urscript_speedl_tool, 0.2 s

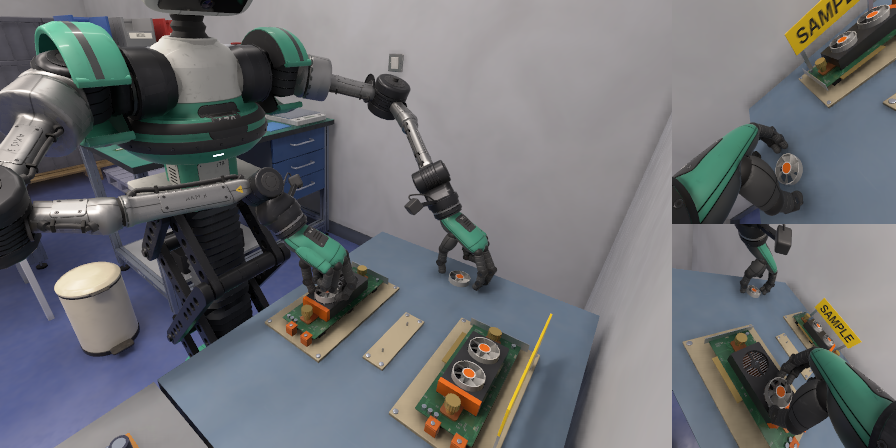R -14 413 514, 0 100 0, 96 0 -27, 38, tips 15 20 124, 24 73 126, 6 72 125, -10 42 59, -21 41 54. L 272 457 620, 0 100 0, -76 0 65, 64, tips 15 -7 124, 23 -86 125, 6 -87 125, -9 -40 66, -21 -39 60. Base. Camera 471, 0 47 88, 100 -1 0

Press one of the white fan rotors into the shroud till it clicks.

speedl(in_tool([0.000, 0.000, 0.000, 0.00, 0.00, 0.00]), a=5) # right
rq_move(194) # right
set_thumb([0.000, 0.000, 0.000]) # right
set_index([-0.003, -0.005, -0.003]) # right
set_middle([0.000, 0.000, 0.000]) # right
set_ring([0.000, 0.000, 0.000]) # right
set_little([0.000, 0.000, 0.000]) # right
speedl(in_tool([0.000, 0.000, 0.000, 0.00, 0.00, 0.00]), a=5) # left
rq_move(84) # left
set_thumb([0.000, 0.000, 0.000]) # left
set_index([0.000, 0.000, 0.000]) # left
set_middle([0.000, 0.000, 0.000]) # left
set_ring([0.000, 0.000, 0.000]) # left
set_little([0.000, 0.000, 0.000]) # left
set_base([0.000, 0.000, 0.00])
